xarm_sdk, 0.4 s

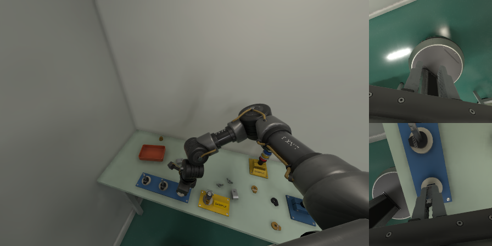R 418 -62 61, 11 20 -97, 88 -48 0, 7. L 190 260 18, 0 0 -100, 50 -87 0, 30. Base. Camera 132 -17 748, 73 -15 -67, -21 -98 0
right.set_servo_cartesian([418.3, -61.6, 60.5, -179.8, -13.2, 61.3])
right.set_gripper_position(57)
left.set_servo_cartesian([189.7, 259.9, 18.4, -180.0, 0.0, 30.1])
left.set_gripper_position(231)
base.move(0.0, 0.0, 0.0)

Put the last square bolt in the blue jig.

right.set_servo_cartesian([418.5, -61.4, 55.0, -179.8, -13.3, 61.0])
right.set_gripper_position(1)
left.set_servo_cartesian([189.8, 259.6, 18.5, -179.9, 0.0, 30.1])
